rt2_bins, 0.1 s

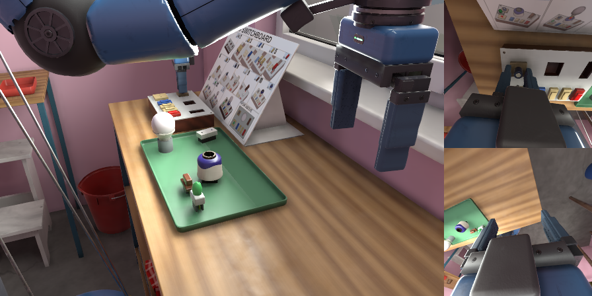R 570 -295 279, 0 0 -100, 0 -100 0, 94. L 410 571 71, 0 -1 -100, 6 -100 1, 30. Base. Camera 355 -625 457, 14 87 -46, 99 -17 -2

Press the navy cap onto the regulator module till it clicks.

0 128 128 128 128 128 128 0 128 128 128 128 128 128 174 128 128 128
